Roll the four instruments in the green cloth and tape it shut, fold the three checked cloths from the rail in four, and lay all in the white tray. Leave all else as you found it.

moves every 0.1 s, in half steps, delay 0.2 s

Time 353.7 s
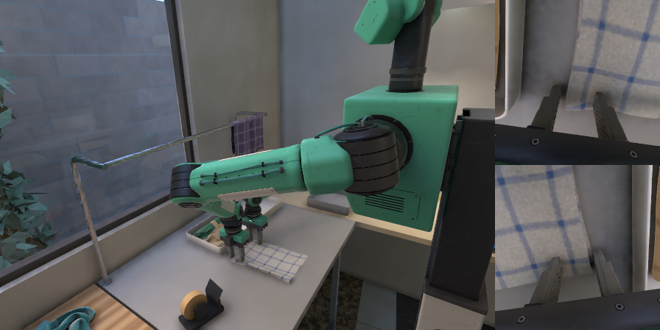C521 R499684497501600496419503558038e581604536 L482685471504600500582496442040e464572400

L502508499
R502508499 L502506499
hold
hold
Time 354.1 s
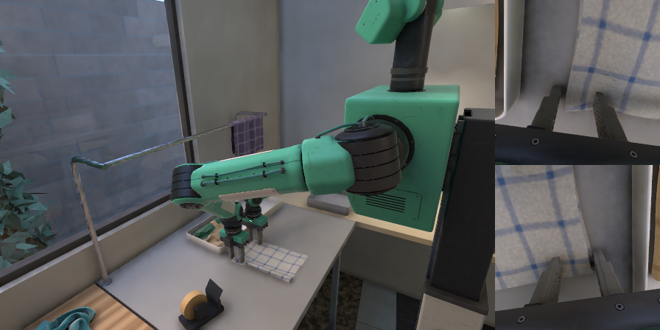C521 R499684497501600496419503558038e581604536 L482686471504600500582497442040e464572400

hold
R502506499
hold
R504506499500500500497 L502504499500502500496
L504504499
R505504496499500498492 L505504496499500498496
R507506496 L507504496
R509506495499500498497 L506506494499500498495
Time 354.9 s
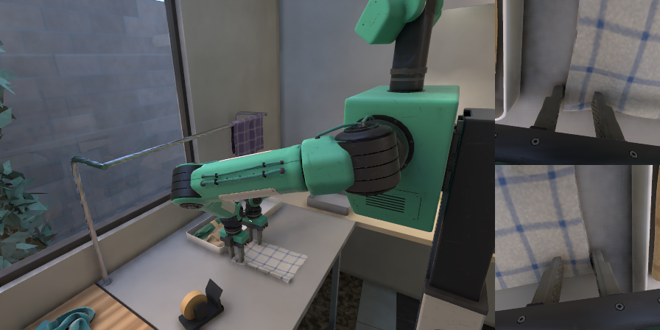C521 R499684497500600496419502558035e581604536 L482686471504600499581497442036e465572400

R509506495 L508504493
R509506495498500499495 L508504493499500498495
R509506495 L508506493
R510506497499500498496 L506506494499500498496
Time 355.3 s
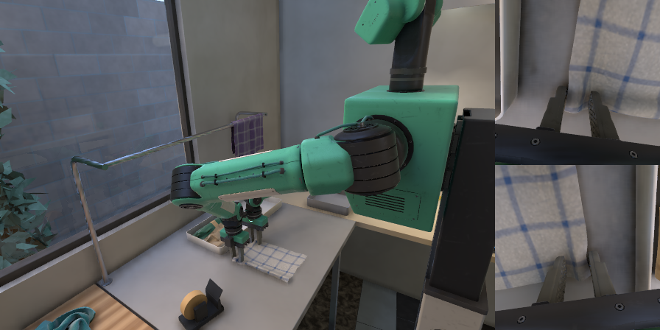C521 R500684496501600496419503558023e581604536 L483686471505600499581495442023e464572400

R510506497499500496500 L508506493
R508506498499500498496 L506506494500500500496
R507506496 L506506494
R509506495499500498496 L506506494500500500496
